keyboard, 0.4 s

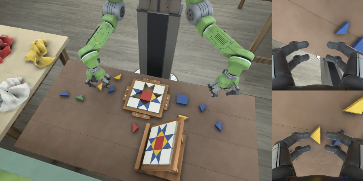R -248 882 611, 0 100 1, 100 0 -8, 31, tips 18 -23 131, 18 24 130, -18 25 131, -18 -25 130. L 395 835 510, 0 100 0, -99 0 -12, 39, tips 18 27 131, 18 -28 131, -18 -28 130, -18 28 131. Base. Camera 914, -4 84 54, 100 4 0

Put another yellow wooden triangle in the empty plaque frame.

R> f17 x10 thumb 0 1 0 index 0 -5 0 middle 0 -6 0 ring 0 6 0
